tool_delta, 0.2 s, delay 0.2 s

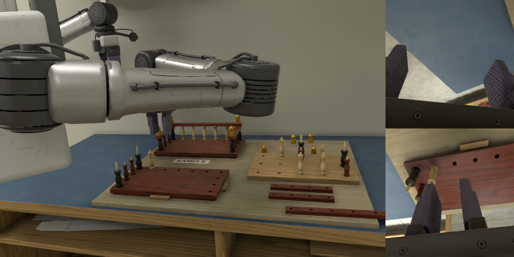R -107 239 896, 0 100 0, 96 0 -30, 26. L -285 86 1184, 0 100 0, 46 0 -89, 94. Base. Camera 379, -2 26 96, 100 8 0

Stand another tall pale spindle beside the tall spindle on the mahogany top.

R536590498500500500501 L500500500 B500500500
